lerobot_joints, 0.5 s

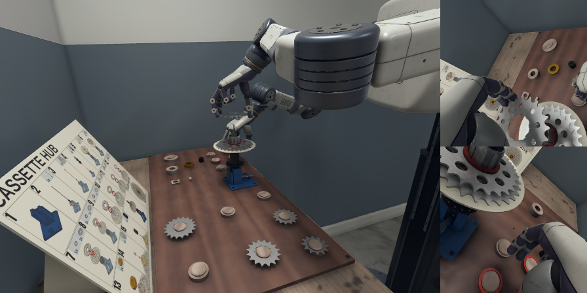R joints 30 33 -41 111 31 -74 23, 535 -116 904, 1 1 -100, 90 43 2, 54, tips 15 12 125, 24 82 126, 7 82 126, -10 41 66, -21 39 60. L joints 79 25 -76 111 48 -91 67, 539 16 1069, 1 4 -100, -98 20 -1, 82, tips 15 2 125, 24 -95 126, 7 -95 126, -10 -43 56, -22 -41 51. Torso joints 756. Base. Camera 488 693 1210, 13 -93 -34, -99 -13 -5
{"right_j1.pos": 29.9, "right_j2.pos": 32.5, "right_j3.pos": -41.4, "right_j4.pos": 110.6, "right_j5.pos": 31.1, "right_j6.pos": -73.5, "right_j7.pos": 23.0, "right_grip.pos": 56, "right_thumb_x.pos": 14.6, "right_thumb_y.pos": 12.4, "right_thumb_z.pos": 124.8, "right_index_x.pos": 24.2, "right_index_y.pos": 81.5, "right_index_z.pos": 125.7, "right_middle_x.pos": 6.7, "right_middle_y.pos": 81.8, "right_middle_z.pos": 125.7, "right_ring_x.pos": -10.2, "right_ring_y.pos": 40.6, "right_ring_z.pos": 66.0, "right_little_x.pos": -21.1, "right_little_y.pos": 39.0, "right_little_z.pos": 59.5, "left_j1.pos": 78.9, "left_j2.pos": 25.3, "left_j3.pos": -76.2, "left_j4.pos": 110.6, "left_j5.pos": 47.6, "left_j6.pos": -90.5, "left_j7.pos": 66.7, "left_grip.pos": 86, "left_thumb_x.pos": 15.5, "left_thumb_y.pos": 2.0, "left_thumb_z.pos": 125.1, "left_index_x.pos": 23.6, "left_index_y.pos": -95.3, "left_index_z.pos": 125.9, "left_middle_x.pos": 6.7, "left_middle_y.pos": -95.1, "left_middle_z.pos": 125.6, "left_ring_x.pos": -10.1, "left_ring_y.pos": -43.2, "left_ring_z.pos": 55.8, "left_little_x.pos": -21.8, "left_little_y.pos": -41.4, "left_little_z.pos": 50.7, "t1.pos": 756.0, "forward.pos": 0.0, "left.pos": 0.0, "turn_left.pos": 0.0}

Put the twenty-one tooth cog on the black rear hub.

{"right_j1.pos": 29.9, "right_j2.pos": 32.5, "right_j3.pos": -41.4, "right_j4.pos": 110.5, "right_j5.pos": 31.0, "right_j6.pos": -73.5, "right_j7.pos": 22.9, "right_grip.pos": 57, "right_thumb_x.pos": 14.6, "right_thumb_y.pos": 12.5, "right_thumb_z.pos": 124.8, "right_index_x.pos": 24.2, "right_index_y.pos": 81.7, "right_index_z.pos": 125.7, "right_middle_x.pos": 6.6, "right_middle_y.pos": 82.0, "right_middle_z.pos": 125.6, "right_ring_x.pos": -10.3, "right_ring_y.pos": 40.7, "right_ring_z.pos": 66.2, "right_little_x.pos": -21.3, "right_little_y.pos": 39.5, "right_little_z.pos": 58.9, "left_j1.pos": 74.4, "left_j2.pos": 24.5, "left_j3.pos": -81.1, "left_j4.pos": 109.6, "left_j5.pos": 40.1, "left_j6.pos": -88.2, "left_j7.pos": 66.8, "left_grip.pos": 70, "left_thumb_x.pos": 15.0, "left_thumb_y.pos": -13.8, "left_thumb_z.pos": 126.3, "left_index_x.pos": 22.8, "left_index_y.pos": -87.8, "left_index_z.pos": 126.9, "left_middle_x.pos": 6.8, "left_middle_y.pos": -86.5, "left_middle_z.pos": 125.5, "left_ring_x.pos": -10.2, "left_ring_y.pos": -43.5, "left_ring_z.pos": 55.6, "left_little_x.pos": -21.4, "left_little_y.pos": -41.4, "left_little_z.pos": 50.7, "t1.pos": 756.1, "forward.pos": 0.0, "left.pos": 0.0, "turn_left.pos": 0.0}
